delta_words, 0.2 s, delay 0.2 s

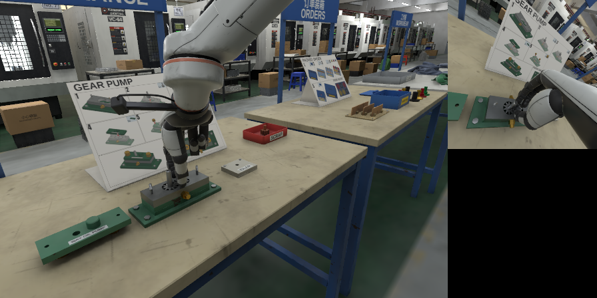R -110 266 537, -2 100 8, -30 -8 95, 17, tips 21 46 177, 33 84 178, 9 85 178, -14 58 93, -31 55 83. Camera 336, -1 36 93, 100 4 0

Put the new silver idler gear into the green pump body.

R left 3 up 14 near 2 ccw 1 open 41t500475500i500521500m500521500r500499501l500500502
